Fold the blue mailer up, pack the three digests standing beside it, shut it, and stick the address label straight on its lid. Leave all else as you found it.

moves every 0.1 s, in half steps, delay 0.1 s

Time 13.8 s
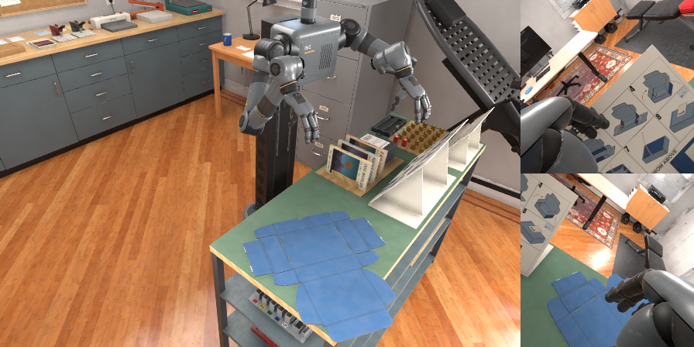C536 R541656527500600500562500422096t517487622i529606624m506607625r482607621e495681584 L640654557500600500438500579096t517513622i529394623m506393625r482393621e664641652

hold
B499500498
B495500491
B489500482
B483500472
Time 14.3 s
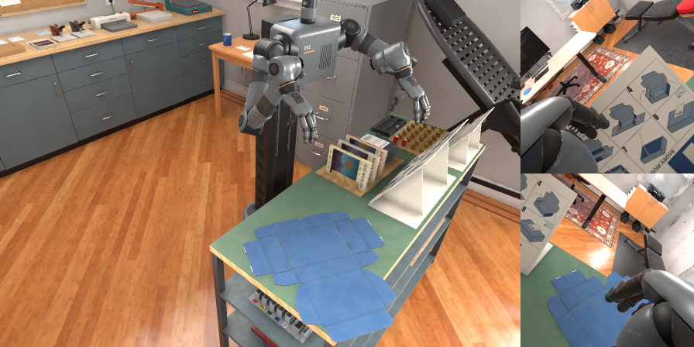C536 R537656528499600500560501420096t517487622i529606623m506607625r482607621e492681587 L637655556500600500440500580096t517513622i529394623m506393625r482393621e662641651

R492498504 L492496504 B478501464
R492498504 B474501456
L496498501 B470501450
B465502445
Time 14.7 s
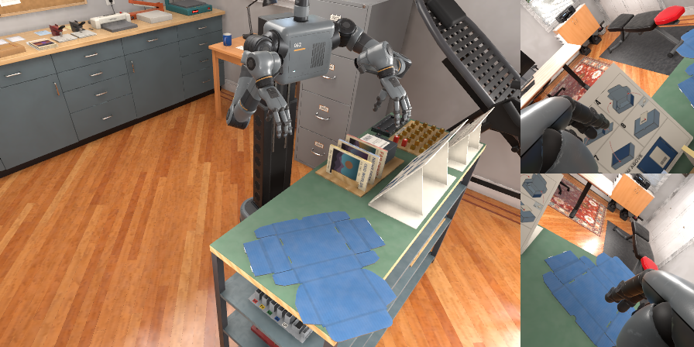C536 R516656538500600500551500414096t517487622i529606623m506607625r482607621e481681598 L619654555500600500449500586096t517513622i529394623m506393625r482393621e656641647

B460502437
B457503431
L496496505 B455503427
R496498505 B453504424
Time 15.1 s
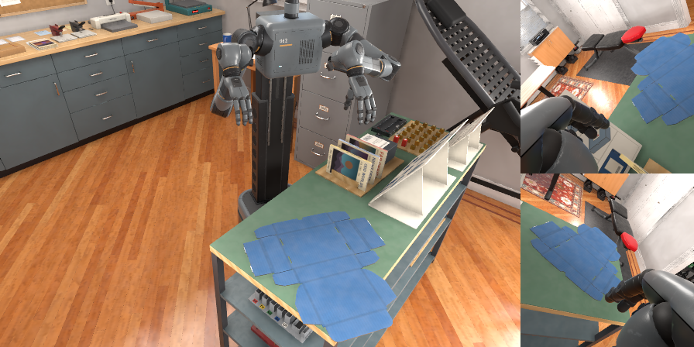C536 R482656561500600500534500406096t517487622i529606623m506607625r482607621e461681625 L587654557500600500467500594096t517513622i529394623m506393625r482393621e642641641

L499500502 B451504422
B449504420
B448504419
B449504420
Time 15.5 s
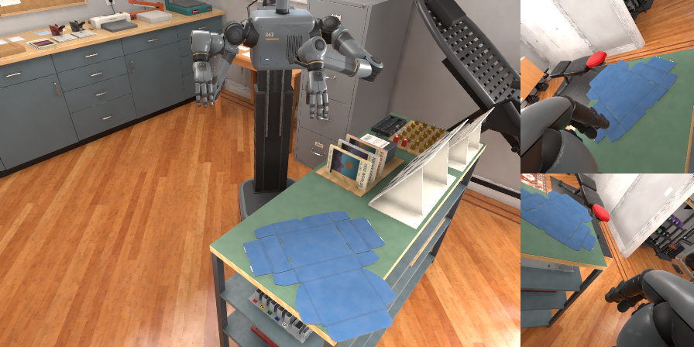C536 R448656597500600500510500401096t517487622i529606623m506607625r482607621e442681665 L548654569500600500490500600096t517513622i529394623m506393625r482393621e622641637

B449504419
B452504422
B453504425
B454504428
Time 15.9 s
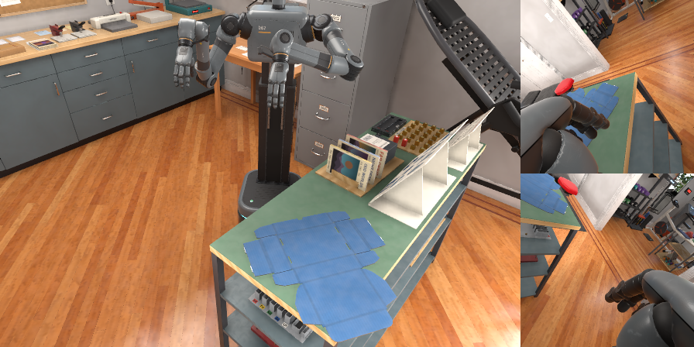C536 R421656648500600500482500402096t517487622i529606623m506607625r482607621e434681720 L509654593500600500518500598096t517513622i529394623m506393625r482393621e596641638

B458503434
B461503440
L503500497 B464503445
R502500494 B469502451
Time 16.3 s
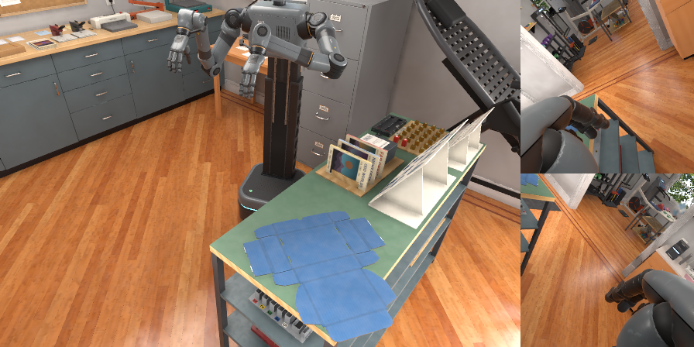C536 R411656687500600500464500407096t517487622i529606623m506607625r482607621e438681755 L487654617500600499537500593096t517513622i529394623m506393625r482393621e581641644

B474502460
L502502494 B478501468
B483501474
R501500496 B489501482
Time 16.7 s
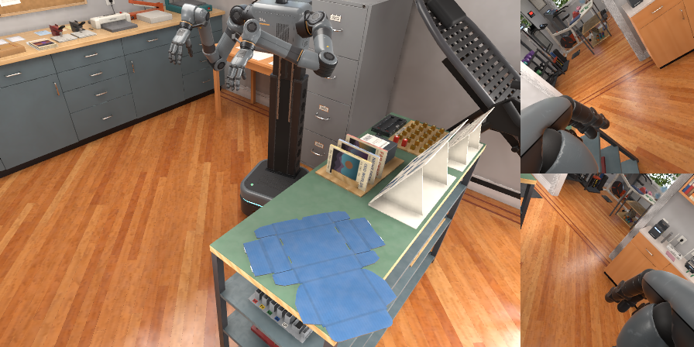C536 R409656709500600500454500411096t517487622i529606623m506607625r482607621e442681774 L478654631500600499546501589096t517513622i529394623m506393625r482393621e574641648

R502500494 L501502496 B494501489
B500501496
B505501498
B510501498
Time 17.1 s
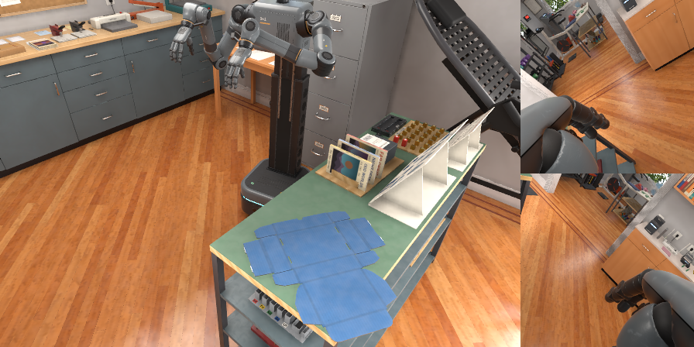C536 R409656712500600500453500412096t517487622i529606623m506607625r482607621e443681776 L477654632500600499547501588096t517513622i529394623m506393625r482393621e573641649

B516501496
B521501495
B526501493
B531500493
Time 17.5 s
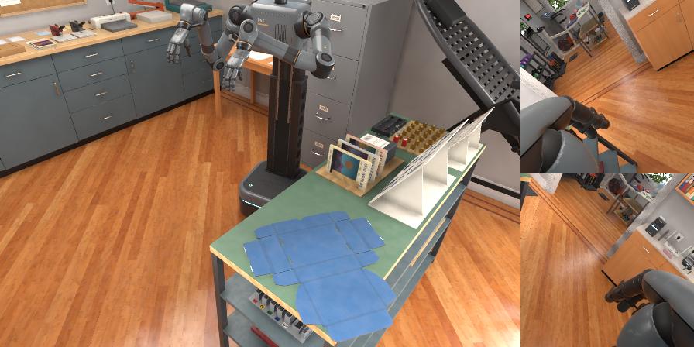C536 R405656703500600500454500411096t517487622i529606623m506607625r482607621e439681767 L474654624500600499547501588096t517513622i529394623m506393625r482393621e570641641

B536500492
B539500493
B544500494
B549499493
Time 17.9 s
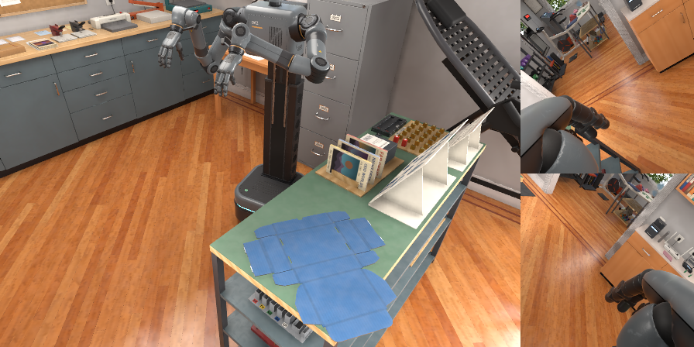C536 R398656690500600500453500411096t517487622i529606623m506607625r482607621e433681757 L467654611500600500547500588096t517513622i529394623m506393625r482393621e564641630

B552499493
B556499494
B559499496
B563499496
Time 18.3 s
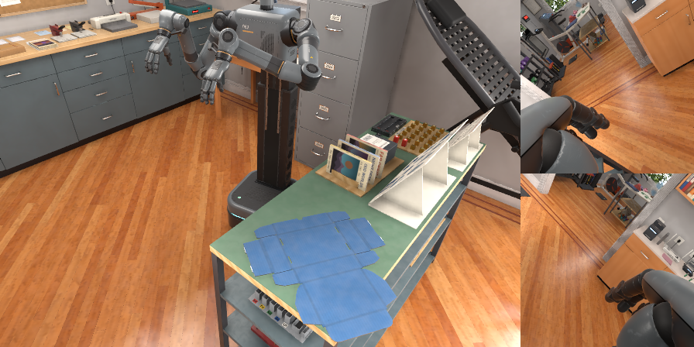C536 R387656671500600500453500412096t517487622i529606623m506607625r482607621e422681738 L454654591500600499547500588096t517513622i529394623m506393625r482393621e552641610

B565499497
B568499498
B570499499
B570499499
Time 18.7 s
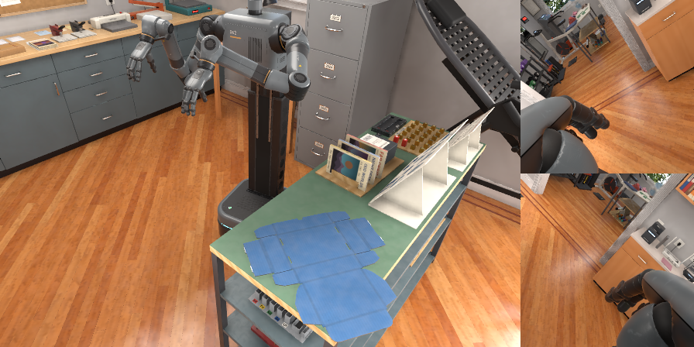C536 R373656646500600500452500412096t517487622i529606623m506607625r482607621e409681713 L440654566500600500548500588096t517513622i529394623m506393625r482393621e538641585

B572499500
B573499500
B574499501
B573499501
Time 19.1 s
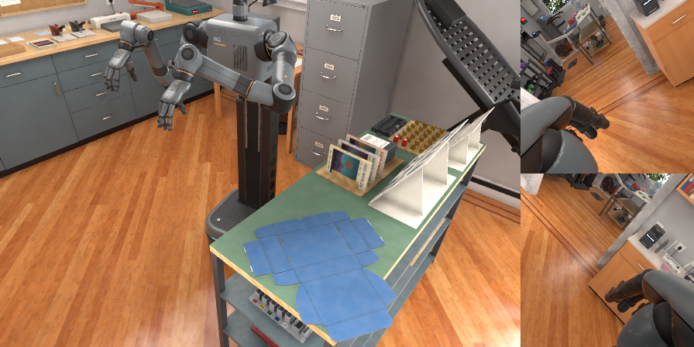C536 R355656615500600500452500412096t517487622i529606623m506607625r482607621e390681679 L422654535500600500548500588096t517513622i529394623m506393625r482393621e518641551

B573499502
B572500502
B572500502
B570500501
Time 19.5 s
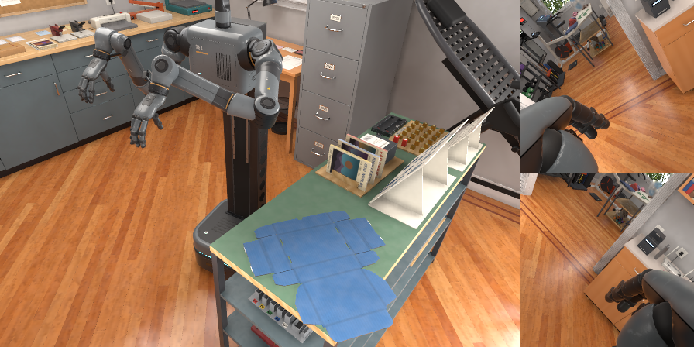C536 R340656588500600500452500412096t517487622i529606623m506607625r482607621e374681652 L407654508500600500548500588096t517513622i529394623m506393625r482393621e503641523

B568500500
B566500500
B563500500
B561500500
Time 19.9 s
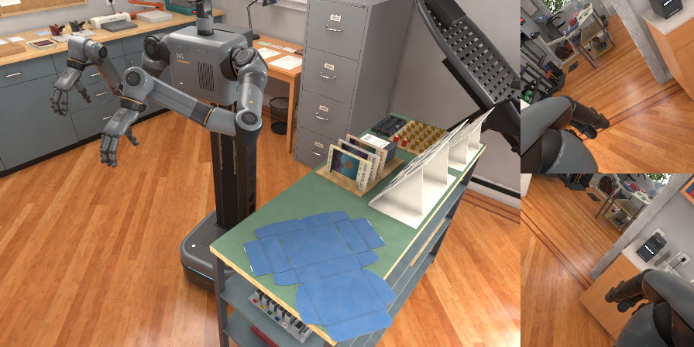C536 R325656562500600500452500412096t517487622i529606623m506607625r482607621e360681626 L392654482500600500548500588096t517513622i529394623m506393625r482393621e489641498

B556500500
B554500499
B550499499
B546500500
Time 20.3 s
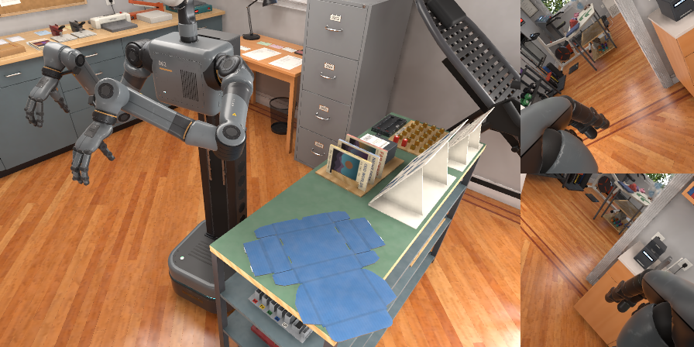C536 R315656544500600500452500412096t517487622i529606623m506607625r482607621e351681611 L382654464500600500548500588096t517513622i529394623m506393625r482393621e480641482

B541500501
B537500501
B532500499
B527500500
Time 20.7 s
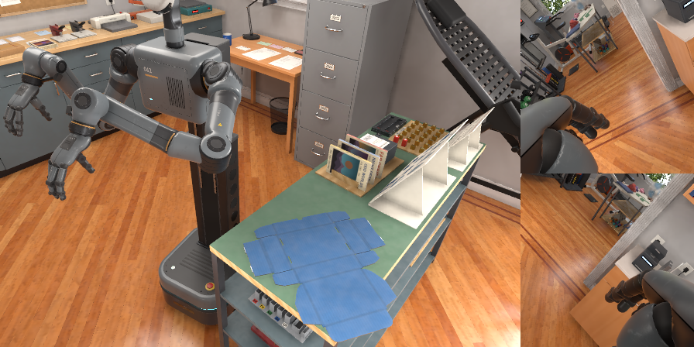C536 R307656529500600500452500412096t517487622i529606623m506607625r482607621e342681595 L373654449500600500548500588096t517513622i529394623m506393625r482393621e471641466

B522500500
B517500500
B512500500
B507500500
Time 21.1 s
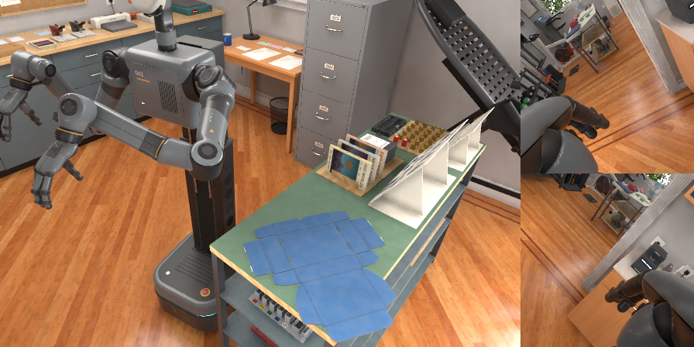C536 R302656521500600500452500412096t517487622i529606623m506607625r482607621e337681585 L369654441500600500548500588096t517513622i529394623m506393625r482393621e466641456

hold
hold
hold
hold
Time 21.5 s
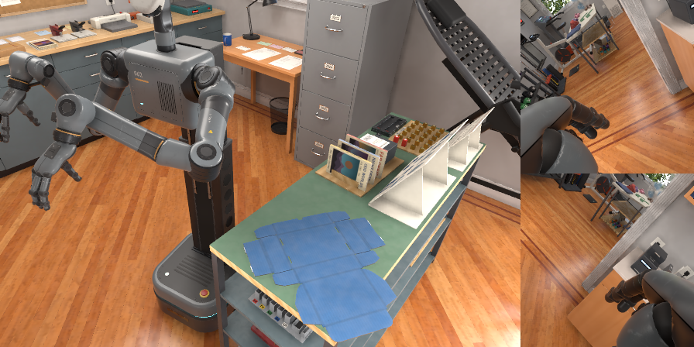C536 R302656520500600500452500412096t517487622i529606623m506607625r482607621e337681584 L369654440500600500548500588096t517513622i529394623m506393625r482393621e465641456

hold
hold
B500500503
B500500510
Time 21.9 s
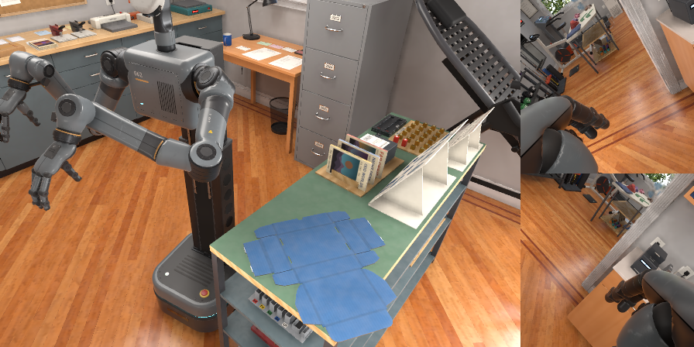C536 R302656520500600500452500412096t517487622i529606623m506607625r482607621e337681584 L369654440500600500548500588096t517513622i529394623m506393625r482393621e465641456

B500500519
B500500528
R503500497 L503500497 B499500535
B499500541
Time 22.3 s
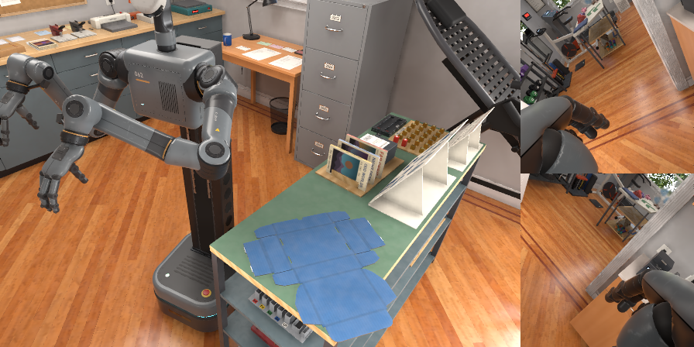C536 R306656511500600500459500409096t517487622i529606623m506607625r482607621e336681577 L379654436500600500542500591096t517513622i529394623m506393625r482393621e474641459

R503498499 B499500547
B499500553
L502500501 B499500560
B499500565
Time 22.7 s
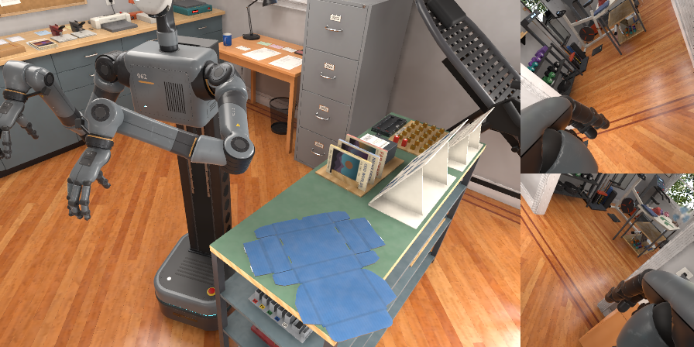C536 R317656492500600500474500404096t517487622i529606623m506607625r482607621e336681563 L401654430500600500527500596096t517513622i529394623m506393625r482393621e491641468

B499500569
B499500574
R502500501 B499500577
B499500580
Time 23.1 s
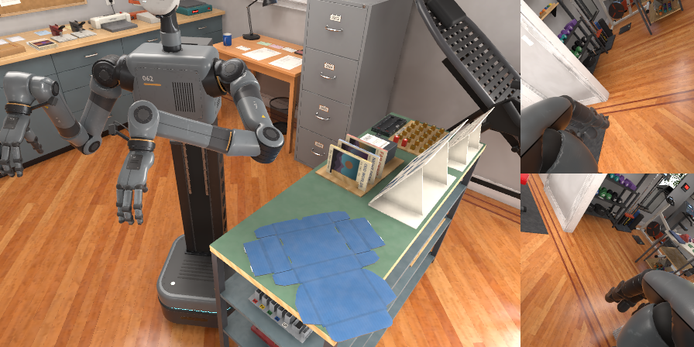C536 R337656470500600500495500400096t517487622i529606623m506607625r482607621e340681543 L432654427500600500505500600096t517513622i529394623m506393625r482393621e512641484

L502500501 B499500583
B499500584
B499500584
L499498502 B499500585
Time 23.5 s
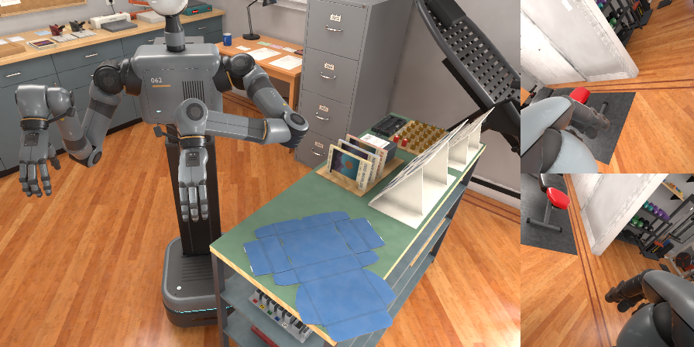C536 R365656450500600500520500402096t517487622i529606623m506607625r482607621e350681522 L468654433500600500480500598096t517513622i529394623m506393625r482393621e531641507

R500498500 B499500584
B498500583
B498500580
B499500576
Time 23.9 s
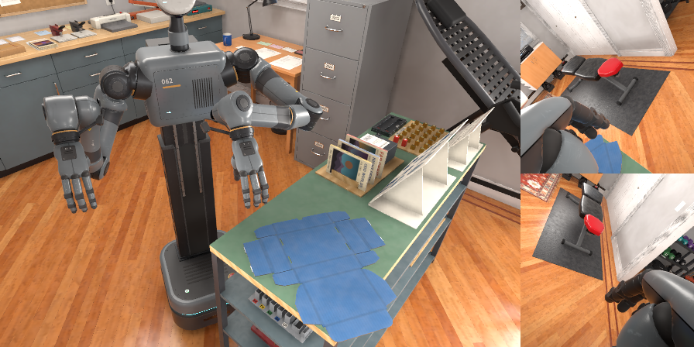C536 R393656439500600500541500409096t517487622i529606623m506607625r482607621e360681508 L497654445500600500459500591096t517513622i529394623m506393625r482393621e541641528

B499500572
B499500569
B499500564
R497500501 B499500558
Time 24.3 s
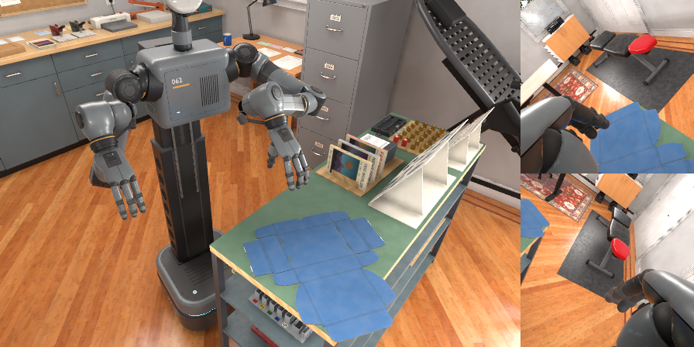C536 R425656435500600500561500421096t517487622i529606623m506607625r482607621e380681492 L525654465500600500439500579096t517513622i529394623m506393625r482393621e549641559

B499500551
L498500499 B500500545
B500500538
L497500497 B499500530
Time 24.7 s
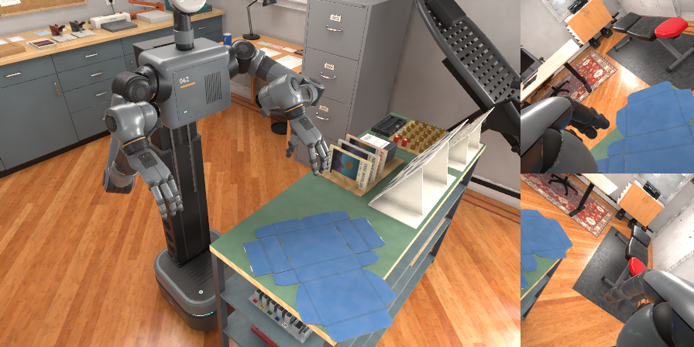C536 R444656436500600500572500430096t517487622i529606623m506607625r482607621e391681486 L539654479500600500429500570096t517513622i529394623m506393625r482393621e549641576

R498500499 B499500523
B500500515
R496500501 B500500508
L499500497
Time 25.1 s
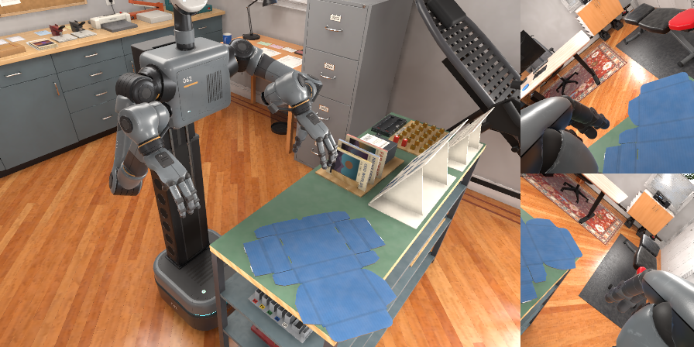C536 R450656437500600500575500434096t517487622i529606623m506607625r482607621e395681484 L543654485500600500425500566096t517513622i529394623m506393625r482393621e549641582

hold
hold
hold
hold
hold
